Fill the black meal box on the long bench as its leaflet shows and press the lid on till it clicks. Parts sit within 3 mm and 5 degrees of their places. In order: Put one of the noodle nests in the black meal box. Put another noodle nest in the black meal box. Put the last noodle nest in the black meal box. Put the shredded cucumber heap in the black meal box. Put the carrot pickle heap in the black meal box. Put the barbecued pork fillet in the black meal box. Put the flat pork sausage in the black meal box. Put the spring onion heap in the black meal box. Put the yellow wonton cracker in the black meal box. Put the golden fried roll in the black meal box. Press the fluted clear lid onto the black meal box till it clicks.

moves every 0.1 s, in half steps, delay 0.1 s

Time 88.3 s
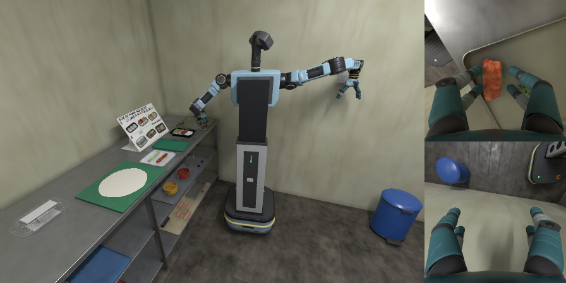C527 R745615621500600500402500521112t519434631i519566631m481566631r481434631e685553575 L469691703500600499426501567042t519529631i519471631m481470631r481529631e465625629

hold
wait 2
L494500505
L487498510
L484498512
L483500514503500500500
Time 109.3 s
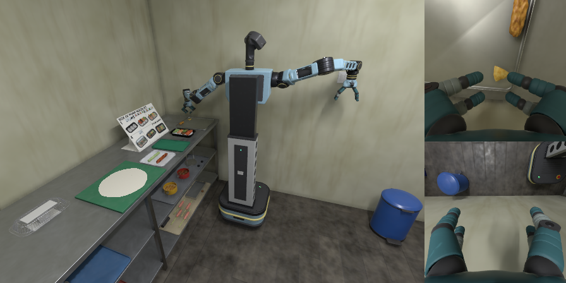C527 R737615613500600500407500537112t519434631i519566631m481566631r481434631e670553577 L432681759501600499405502531032t519524609i519476609m481476609r481524609e462617690

L502568522
L502548506
hold
L502512499501500502500
hold
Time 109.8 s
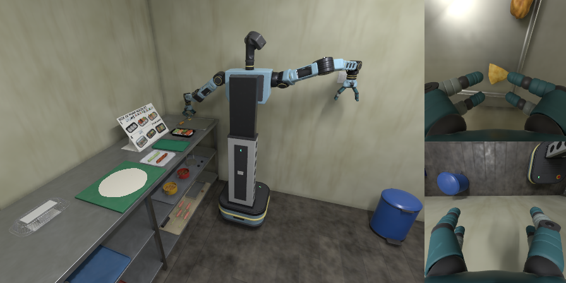C527 R737615613500600500407500537112t519434631i519566631m481566631r481434631e670553577 L432690762501600500405501531032t519524609i519476609m481476609r481524609e466618695

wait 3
L499498498
hold
L499498496
hold
hold
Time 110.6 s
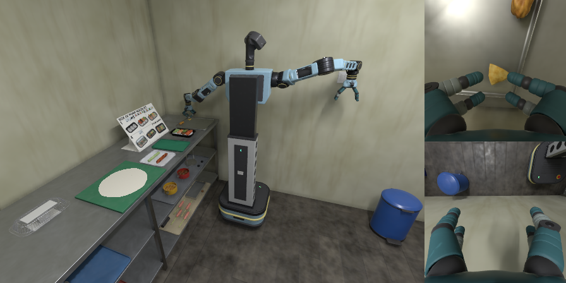C527 R737615613500600500407500537112t519434631i519566631m481566631r481434631e670553577 L432690761500600500405500531032t519524609i519476609m481476609r481524609e466618695

L499500498
hold
hold
L498518501500496500500
L500536503500494500500
L500546503501494502500
